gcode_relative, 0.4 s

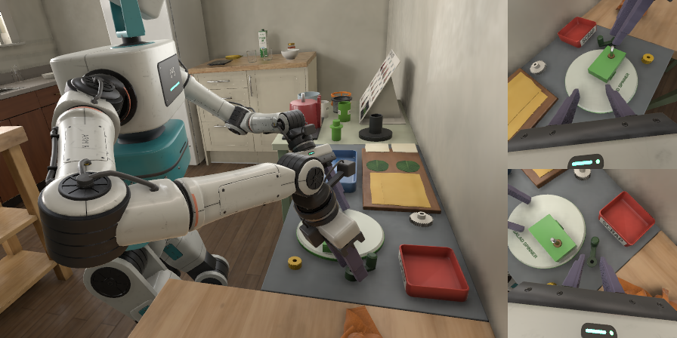R 502 -317 29, 38 18 -91, 42 -91 0, 37. L 508 -112 31, 30 -61 -74, -90 -44 0, 64. Base. Camera 354 -838 497, -4 91 -42, 99 0 -10

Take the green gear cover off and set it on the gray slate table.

T1 G91 G1 X0.4 Y3.0 Z42.6 A0.3 B-0.6 C5.1 S76.8
T2 G91 G1 X0.0 Y0.0 Z0.0 A0.0 B0.0 C0.0 S64.4
